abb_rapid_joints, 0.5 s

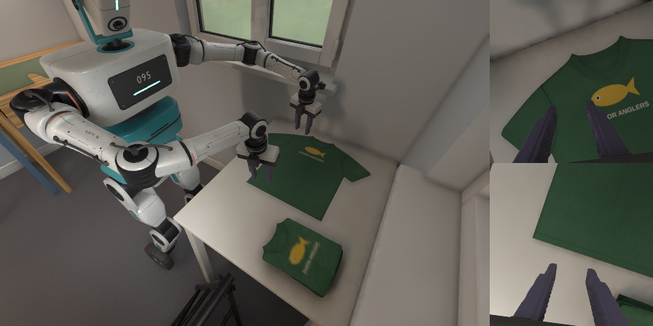R joints 80 -1 -88 67 -99 78 -30, 500 101 882, 6 17 -98, 99 13 8, 45. L joints 67 59 -72 76 70 -88 91, 510 482 857, 1 17 -99, 97 -25 -3, 45. Torso joints 377. Base. Camera 737 -383 1507, -38 59 -72, 85 53 -1
T_ROB_R: MoveAbsJ [80.2,-1.5,-87.7,66.6,-99.4,78.2,-29.9], vmax, fine, tool0;
T_ROB_R: g_MoveTo 45.2;
T_ROB_L: MoveAbsJ [67.1,59.3,-71.8,76.0,69.7,-87.5,91.3], vmax, fine, tool0;
T_ROB_L: g_MoveTo 45.2;
Set_torso [376.7];
Set_base [0.0,0.0,0.0];

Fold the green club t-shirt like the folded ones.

T_ROB_R: MoveAbsJ [77.1,-6.9,-89.1,58.8,-100.3,75.9,-27.6], vmax, fine, tool0;
T_ROB_L: MoveAbsJ [65.1,59.2,-71.3,70.8,69.8,-84.4,90.9], vmax, fine, tool0;
Set_base [-0.1,0.0,0.0];
